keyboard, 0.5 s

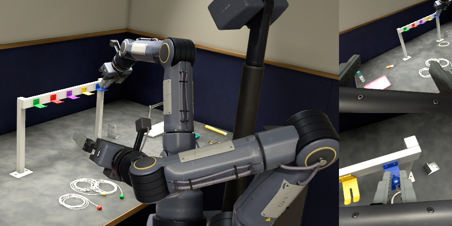R -193 550 1921, -45 75 49, 73 0 68, 13. L -107 445 1078, -50 7 86, 81 37 45, 110. Camera 823, 3 32 95, 100 -10 0

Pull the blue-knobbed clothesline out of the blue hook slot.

R> d41 f7 s32 e1 x13
